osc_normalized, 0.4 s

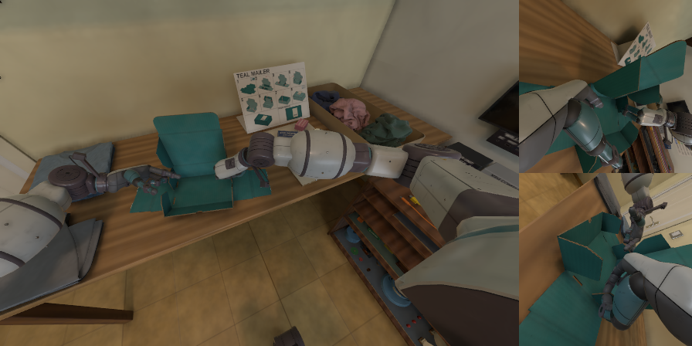R 687 -118 42, 47 -14 -87, 29 96 0, 0, tips 25 47 132, 29 65 135, 9 56 79. L 699 113 105, -63 -76 -16, -73 50 47, 76, tips 21 7 153, 21 -123 155, 8 -55 93. Base. Camera 217 -33 591, 59 -27 -76, -42 -91 0

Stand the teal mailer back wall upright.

[0.000, 0.000, 0.000, 0.000, 0.000, 0.000, 1.00, 0.000, 0.000, 0.000, 0.000, 0.000, 0.000, 0.000, 0.000, 0.000, 0.025, -0.029, -0.166, -0.002, 0.018, -0.003, -0.27, 0.000, 0.000, 0.000, 0.000, 0.000, 0.000, 0.000, 0.000, 0.000, 0.000, 0.000, 0.000]
